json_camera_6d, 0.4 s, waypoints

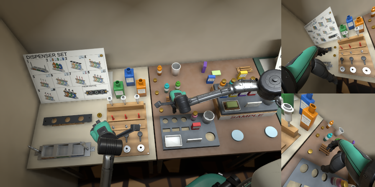R 169 58 1072, 7 53 85, -3 -85 53, 62, tips 15 8 125, 24 85 125, 6 85 125, -10 40 66, -21 39 60. L -127 176 849, 5 50 87, 53 72 -44, 96, tips 15 12 123, 21 -106 124, 4 -106 125, -13 -107 122, -28 -104 102. Base. Camera 1056, -6 -50 -87
{"right": {"position": [0.169, 0.058, 1.072], "rotation": [-0.997, 0.061, 0.041, -0.030, -0.848, 0.529], "gripper": 0.062, "thumb": [0.015, 0.008, 0.125], "index": [0.024, 0.085, 0.125], "middle": [0.006, 0.085, 0.125], "ring": [-0.010, 0.040, 0.066], "little": [-0.021, 0.039, 0.060]}, "left": {"position": [-0.127, 0.176, 0.849], "rotation": [0.844, -0.485, 0.230, 0.534, 0.721, -0.442], "gripper": 0.096, "thumb": [0.015, 0.012, 0.123], "index": [0.021, -0.106, 0.124], "middle": [0.004, -0.106, 0.125], "ring": [-0.013, -0.107, 0.122], "little": [-0.028, -0.104, 0.102]}, "base": [0.000, 0.000, 0.000]}

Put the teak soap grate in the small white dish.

{"right": {"position": [0.175, 0.019, 1.128], "rotation": [-0.998, 0.045, 0.042, -0.018, -0.865, 0.501], "gripper": 0.062, "thumb": [0.015, 0.008, 0.125], "index": [0.023, 0.084, 0.125], "middle": [0.006, 0.084, 0.125], "ring": [-0.010, 0.040, 0.066], "little": [-0.021, 0.039, 0.060]}, "left": {"position": [-0.126, 0.176, 0.848], "rotation": [0.843, -0.488, 0.225, 0.534, 0.716, -0.449], "gripper": 0.096, "thumb": [0.015, 0.012, 0.123], "index": [0.021, -0.106, 0.124], "middle": [0.004, -0.106, 0.125], "ring": [-0.013, -0.107, 0.122], "little": [-0.028, -0.104, 0.102]}, "base": [0.000, 0.000, 0.001]}
